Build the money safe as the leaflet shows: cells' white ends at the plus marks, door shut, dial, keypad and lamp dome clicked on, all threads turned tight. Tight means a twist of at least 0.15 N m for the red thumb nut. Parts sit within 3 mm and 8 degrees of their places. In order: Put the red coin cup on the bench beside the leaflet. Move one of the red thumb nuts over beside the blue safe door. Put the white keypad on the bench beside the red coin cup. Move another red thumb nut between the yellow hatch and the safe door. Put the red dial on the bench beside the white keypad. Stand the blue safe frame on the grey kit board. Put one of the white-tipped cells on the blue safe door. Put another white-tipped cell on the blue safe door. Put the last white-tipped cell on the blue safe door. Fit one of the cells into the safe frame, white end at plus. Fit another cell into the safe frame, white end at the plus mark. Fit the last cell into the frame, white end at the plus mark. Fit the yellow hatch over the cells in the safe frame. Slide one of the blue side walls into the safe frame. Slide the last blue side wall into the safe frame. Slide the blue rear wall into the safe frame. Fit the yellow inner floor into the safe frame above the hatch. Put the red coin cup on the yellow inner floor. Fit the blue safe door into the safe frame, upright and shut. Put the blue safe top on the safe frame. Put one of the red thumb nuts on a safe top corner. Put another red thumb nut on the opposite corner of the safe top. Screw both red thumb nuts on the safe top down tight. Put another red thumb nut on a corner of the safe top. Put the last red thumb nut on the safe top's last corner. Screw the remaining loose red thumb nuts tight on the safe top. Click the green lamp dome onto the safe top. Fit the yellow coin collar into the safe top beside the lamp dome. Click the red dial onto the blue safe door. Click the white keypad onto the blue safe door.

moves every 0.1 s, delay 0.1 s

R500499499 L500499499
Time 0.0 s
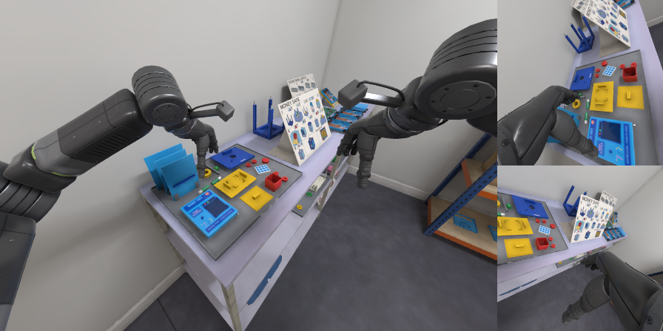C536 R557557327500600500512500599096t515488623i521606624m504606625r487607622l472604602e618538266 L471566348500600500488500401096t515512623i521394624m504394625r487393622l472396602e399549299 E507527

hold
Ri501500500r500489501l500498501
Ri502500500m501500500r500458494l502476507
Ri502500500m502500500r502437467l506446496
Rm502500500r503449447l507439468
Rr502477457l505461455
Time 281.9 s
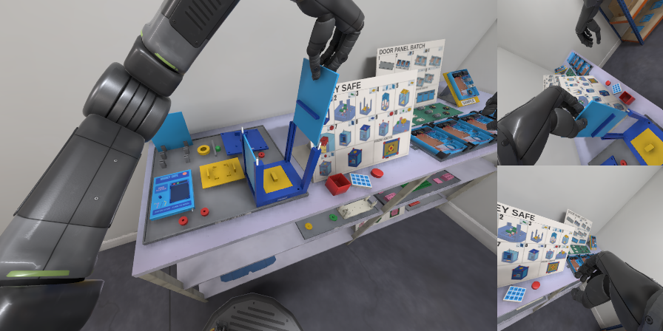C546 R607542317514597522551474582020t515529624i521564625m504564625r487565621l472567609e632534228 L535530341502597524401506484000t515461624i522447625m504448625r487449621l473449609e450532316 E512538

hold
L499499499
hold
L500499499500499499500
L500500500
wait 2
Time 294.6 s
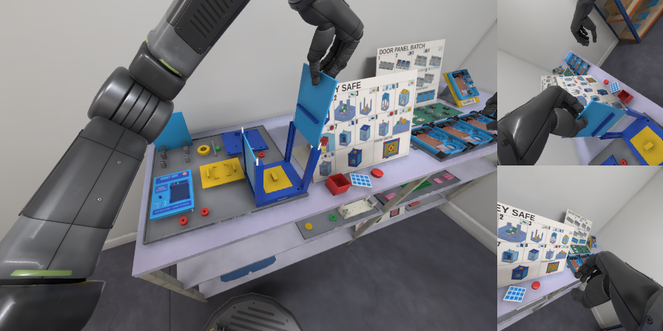C546 R607542317514597522551474582020t515529624i521564625m504564625r487565621l472567609e632534228 L535533341500597525401504486000t516461624i522447625m504449626r487449621l473449609e451533316 E512538

hold
hold
L499504498
L499510498
L499516498501499500500e493507502
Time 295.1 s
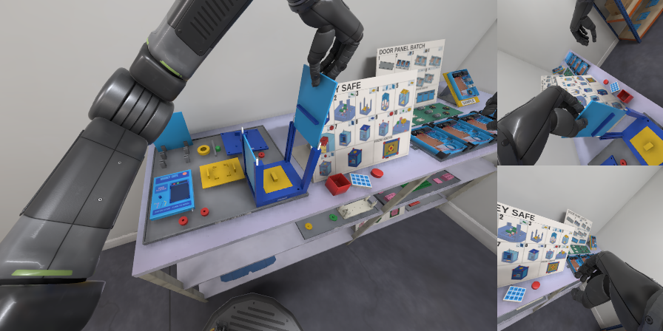C546 R607542317514597522551474582020t515529624i521564625m504564625r487565621l472567609e632534228 L536534341500597525401504486000t516461624i522447625m504449626r487449621l473449609e451534317 E512538

L499519499e494511503
L499526499e494517504
L499534499e492523504
L499537499
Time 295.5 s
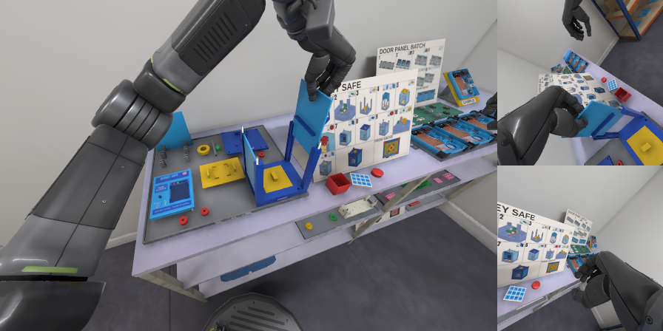C546 R607542317514597522551474582020t515529624i521564625m504564625r487565621l472567609e632534228 L536545341500596526401504485000t516461624i522447625m504449626r487449621l473449609e447541318 E512538

L499538499
L500539499
L500537500
L499535499
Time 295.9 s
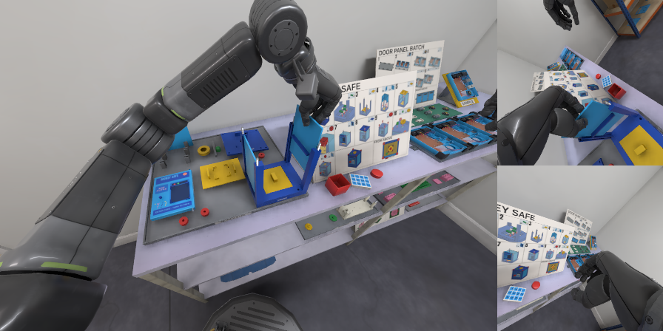C546 R607543317514597522551474582020t515529624i521564625m504564625r487565621l472567609e632535228 L536559341500596526401504485000t516461624i522447625m504449626r487449621l473449609e445549319 E512538

L499532498
L499524499
L499516498
L499507499
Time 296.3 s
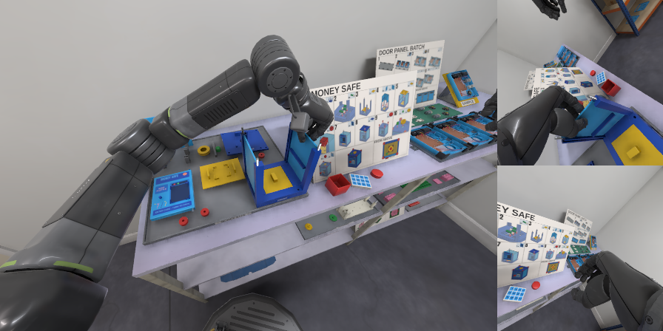C546 R607543317514597522551474582020t515529624i521564625m504564625r487565621l472567609e632535228 L536571341500596526401504485000t516461624i522447625m504449626r487449621l473449609e442557319 E512538

Lt499489496i499507497m501504497
Lt500496499i499502499m500502499
Lt500501500i500499500m500499500r500499500l500499500
Lt500501500i500499500r500498500l500498500
Lt500502500i501498500m500498500r500498500l500497500
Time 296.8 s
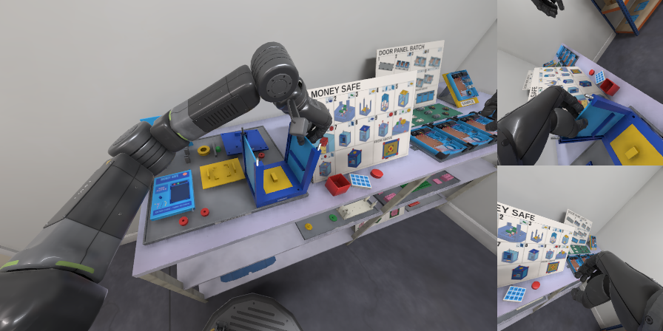C546 R607543317514597522551474582020t515529624i521564625m504564625r487565621l472567609e632535228 L536572341500597526401504485002t516463624i521445625m504447626r487449621l473449609e442558319 E512538

Lt500502500i500498500m500498500r500497500l500497500
Lt500506500i500495500m500493500r500493500l500494500
Lt500507500i500492500m500489500r500488500l500489500
Li500493500
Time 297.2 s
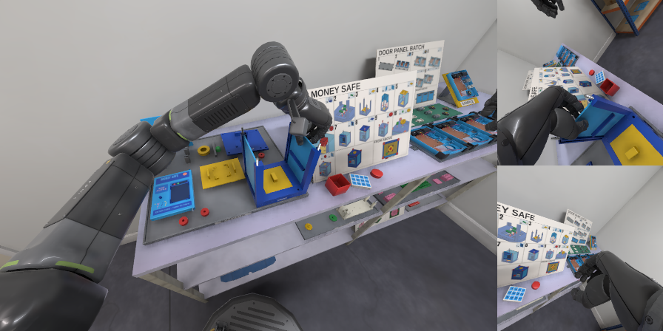C546 R607543317514597522551474582020t515529624i521564625m504564625r487565621l472567609e632535228 L536572341500597526401504485010t516467624i521441625m504442626r487443621l473443609e442558319 E512538

Lm500495500l500492500
Lr501498500
hold
L499497499
L499489499t499500500
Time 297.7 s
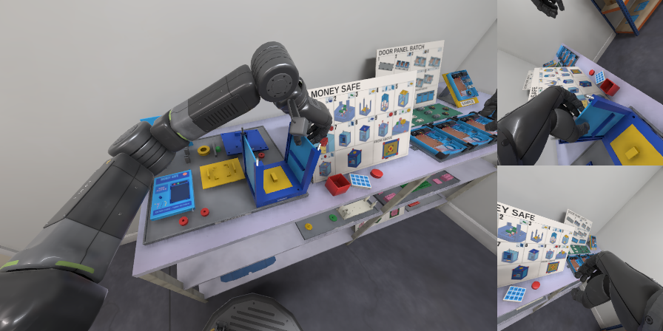C546 R607543317514597522551474582020t515529624i521564625m504564625r487565621l472567609e632535228 L536572341500596526401504485020t516471624i522436625m504435626r488435621l473434609e442558319 E512538

L499479499
L499470499
L498466499
L498466499
